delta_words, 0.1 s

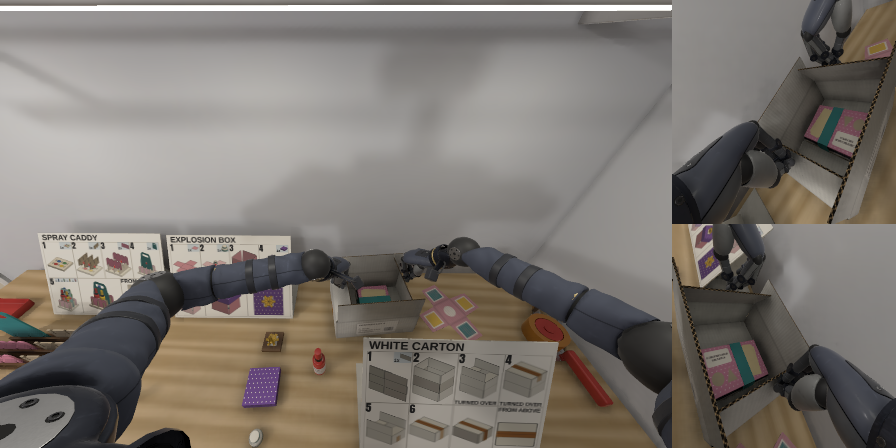R 235 593 455, 0 100 0, -65 0 76, 0, tips 12 51 121, 21 47 124, 4 54 125, -13 51 121, -27 53 109. L 13 594 428, 0 100 0, -46 0 -89, 0, tips 14 -49 122, 22 -50 125, 5 -50 124, -13 -51 122, -27 -53 109. Base. Camera 1569, 0 63 78, 100 0 0

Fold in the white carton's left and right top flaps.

R left 23 down 11 near 4 ccw 5t508528482i498483491m501490495l500500500 L right 22 down 11 away 1 cw 5t506473483i497519490m501507496r500499500l500500500
